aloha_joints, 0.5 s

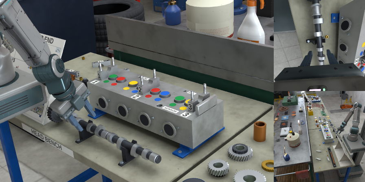R joints 119 44 39 143 58 -2 -57, 187 -294 84, 41 0 -91, 91 0 41, 50. Torso joints 601. Base. Camera -470 -1262 712, 61 67 -43, 71 -70 -9
[2.079, 0.775, 0.680, 2.503, 1.013, -0.043, -1.001, 0.45, 0.601, 0.000, 0.000, 0.000]

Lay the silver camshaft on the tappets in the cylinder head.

[2.093, 0.868, 0.721, 2.491, 0.984, -0.130, -0.995, 0.45, 0.601, 0.000, 0.000, 0.000]
